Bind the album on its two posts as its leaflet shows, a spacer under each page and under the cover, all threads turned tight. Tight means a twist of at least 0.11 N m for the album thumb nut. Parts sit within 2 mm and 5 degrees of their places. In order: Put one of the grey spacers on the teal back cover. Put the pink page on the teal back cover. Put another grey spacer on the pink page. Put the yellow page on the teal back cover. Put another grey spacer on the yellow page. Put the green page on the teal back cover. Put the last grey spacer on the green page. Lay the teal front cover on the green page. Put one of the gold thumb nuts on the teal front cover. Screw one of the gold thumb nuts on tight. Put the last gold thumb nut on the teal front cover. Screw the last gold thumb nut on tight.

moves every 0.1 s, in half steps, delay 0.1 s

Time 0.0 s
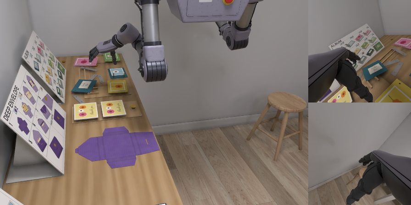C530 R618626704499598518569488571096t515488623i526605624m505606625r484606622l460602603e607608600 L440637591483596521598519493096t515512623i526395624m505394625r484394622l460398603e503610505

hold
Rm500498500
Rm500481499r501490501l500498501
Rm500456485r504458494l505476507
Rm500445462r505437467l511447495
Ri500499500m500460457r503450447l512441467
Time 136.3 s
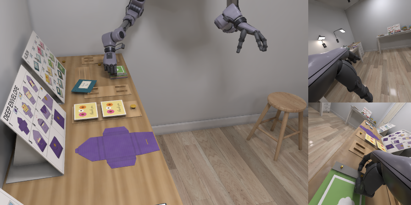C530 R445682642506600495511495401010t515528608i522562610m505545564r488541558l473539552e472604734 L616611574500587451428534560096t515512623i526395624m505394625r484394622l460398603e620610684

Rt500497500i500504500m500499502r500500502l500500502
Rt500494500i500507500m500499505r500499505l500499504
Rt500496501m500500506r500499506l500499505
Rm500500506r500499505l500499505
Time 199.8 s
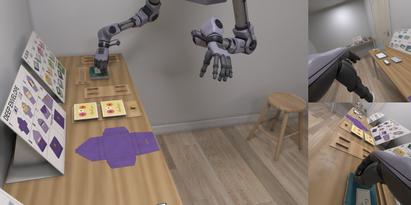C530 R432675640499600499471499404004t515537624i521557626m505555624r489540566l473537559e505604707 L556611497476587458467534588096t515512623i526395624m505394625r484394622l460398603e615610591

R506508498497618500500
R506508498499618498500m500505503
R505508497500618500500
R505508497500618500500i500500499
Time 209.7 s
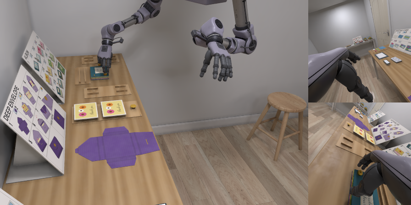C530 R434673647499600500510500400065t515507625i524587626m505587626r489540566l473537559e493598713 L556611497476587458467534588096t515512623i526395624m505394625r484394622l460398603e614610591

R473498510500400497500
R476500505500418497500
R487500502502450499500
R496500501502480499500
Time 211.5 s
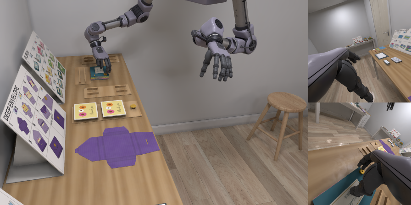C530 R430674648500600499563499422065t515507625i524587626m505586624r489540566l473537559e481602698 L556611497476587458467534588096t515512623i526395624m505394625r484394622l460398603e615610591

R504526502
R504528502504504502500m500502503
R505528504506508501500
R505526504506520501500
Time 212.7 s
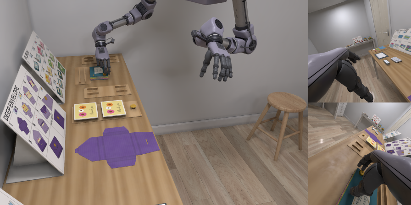C530 R433675647501600496528496404062t515506625i524587626m505581623r489540566l473537559e488599708 L556612497476587458467534588096t515512623i526395624m505394625r484394622l460398603e615610591

hold
R493528505510506500500m500512507
Rm500513506
Rm500514506
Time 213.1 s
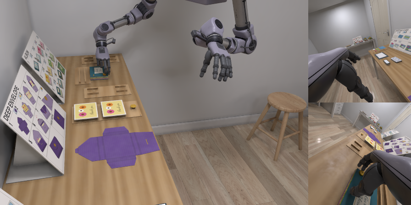C530 R433675646501600495526495404062t515506625i524587626m505581623r489540566l473537559e488599709 L556611497476587458467534588096t515512623i526395624m505394625r484394622l460398603e615610591

Rm500515506
hold
R492528503m500515506
R491528501m500516505
R488528501
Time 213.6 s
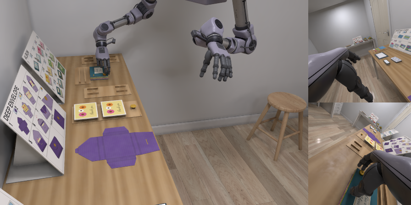C530 R433675647501600495526495404063t515506625i524587626m505582623r489540566l473537559e488599709 L556612497476587458467534588096t515512623i526395624m505394625r484394622l460398603e615610591

R487528499m500517505
R486528498
hold
Rm500517505
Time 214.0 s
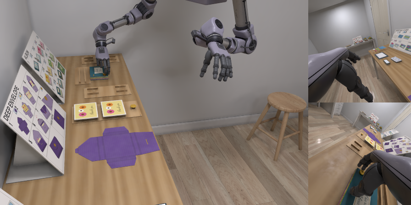C530 R433675647501600495526495404063t515506625i524587626m505582623r489540566l473537559e488599708 L556612498476587458467534588096t515512623i526395624m505394625r484394622l460398603e615610591

hold
Rm500518505
hold
R490522500
R496510508
R499500513
R499496508
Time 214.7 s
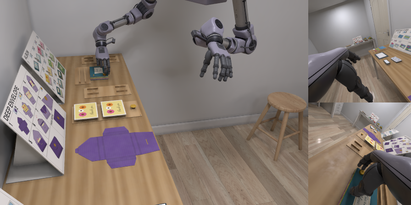C530 R432674648501600497526497403065t515506625i524587626m505587625r489540566l473537559e488598711 L556611497476587458467534588096t515512623i526395624m505394625r484394622l460398603e614610591

R500492500
R500488497m500507500
R500480500m500491498
R498476501m500488498
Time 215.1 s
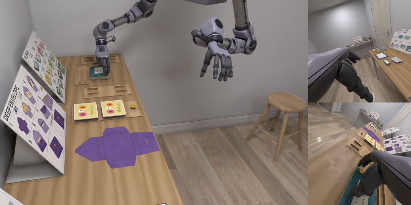C530 R432672649500600499524499403072t515506625i524587626m505599628r489540566l473537559e487596712 L556611497476587458467534588096t515512623i526395624m505394625r484394622l460398603e614610591

R500478500m500490498
R500488500
hold
Rm500499500
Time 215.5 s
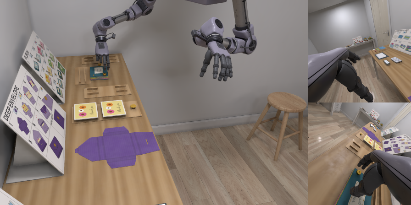C530 R432669649500600500524500403066t515506625i524587626m505587625r489540566l473537559e487595714 L556611497476587458467534588096t515512623i526395624m505394625r484394622l460398603e614610591

hold
R497494507501500504500t500502500i500498500m500497500
R492482520498500511500t500505500i499494500m500494500
R484476540499500523500t500509500i499491500m500491500
R474478567500500534500t500510500i499490500m500490500
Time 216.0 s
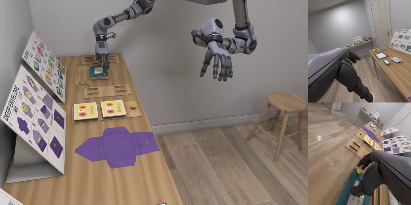C530 R431666651495600499524501403058t515510625i524583626m505583625r489540566l473537559e486588721 L556611497476587458467534588096t515512623i526395624m505394625r484394622l460398603e615610591

R466488583501500536500t500511500i499490500m500489500
R458496593504500527500t500510500i499495500m500495500
R451506596505500511500t500503500i499494500m500495500
R447516599506500491500t500503500m500497500
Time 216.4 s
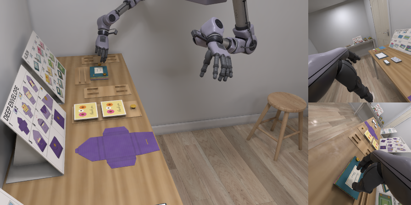C530 R423664668474597501523508403035t515522625i523572626m505572625r489540566l473537559e479569732 L556611497476587458467534588096t515512623i526395624m505394625r484394622l460398603e615610591

R447524591503500476500t500505499i500496499m500496499
R452534578497500468500t500501500i500499500m500499500
R463542563493500466500t500501500
R481542538493500473500i500501500
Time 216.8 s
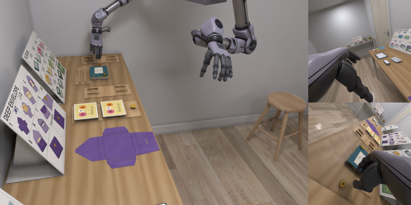C530 R412669686490599501524503403029t515525624i522568625m505569625r489540566l473537559e473578723 L556611497476587458467534588096t515512623i526395624m505394625r484394622l460398603e614610591

R493538517497500482500
R499526506
hold
hold
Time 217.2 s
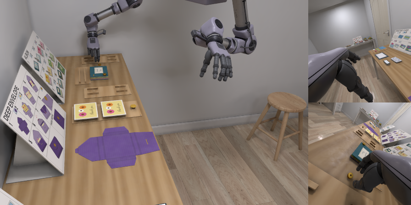C530 R411676690500600498524498403029t515525624i522569625m505569625r489540566l473537559e469585714 L556611497476587458467534588096t515512623i526395624m505394625r484394622l460398603e614610591

hold
hold
R512508499
R523516498
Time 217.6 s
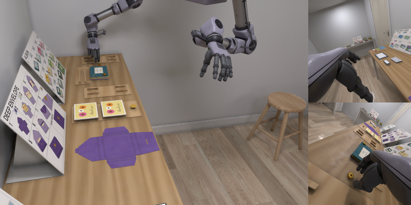C530 R412676690500600499524499403029t515525624i522569625m505569625r489540566l473537559e470585714 L556611497476587458467534588096t515512623i526395624m505394625r484394622l460398603e614610591

R523522498
R512522496
R503522498
R502520499
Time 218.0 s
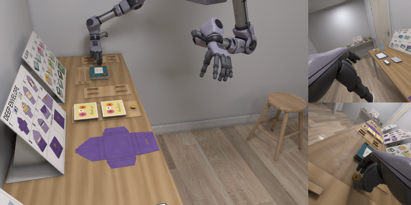C530 R415681690500600499524499403029t515525624i522569625m505569625r489540566l473537559e472587713 L556611497476587458467534588096t515512623i526395624m505394625r484394622l460398603e614610591

R500518500
R500514500
R500508500
hold
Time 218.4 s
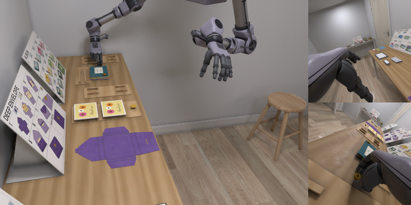C530 R415683690500600499524499403028t516526624i522569625m505569625r489540566l473537559e471589711 L556611497476587458467534588096t515512623i526395624m505394625r484394622l460398603e614610591

hold
Rt499502500i500497500m500496500
Rt499504500i500496500m500495500
Ri500496500m500495500
Rt499504500i500495500m500495500
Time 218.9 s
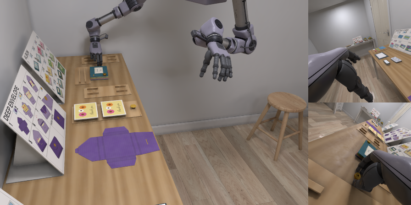C530 R415683690500600500524500403023t516527624i522566625m505564625r489540566l473537559e471589711 L556611497476587458467534588096t515512623i526395624m505394625r484394622l460398603e615610591

Rt499504500i500495500m500495500
Rt499505500i500495500m500495500
Ri500495500m500495500
Rt499506500i500495500m500495500
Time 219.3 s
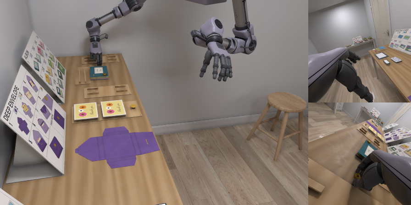C530 R414682690500600500524500403016t516529625i522560625m505559626r489540566l473537559e471588711 L556611497476587458467534588096t515512623i526395624m505394625r484394622l460398603e615610591

Rt499502500m500494500
Rt499506498i500498499m500499499
Rt500510497i500497499m500498498r500501498l500501498
Rt500515496i500496498m500497497r500500497l500500497
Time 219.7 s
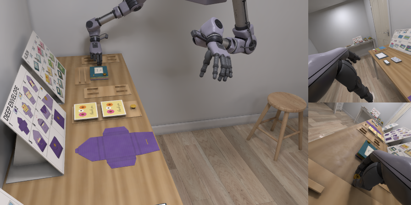C530 R415683690500600500524500403014t516529625i521558625m505557625r489540566l473537559e471588711 L556611497476587458467534588096t515512623i526395624m505394625r484394622l460398603e615610591

R504504495r500500497
R504496495i500495498m500495498r500500497l500500498
R502488496r500500497l500500498
R500478500r500500497l500500498
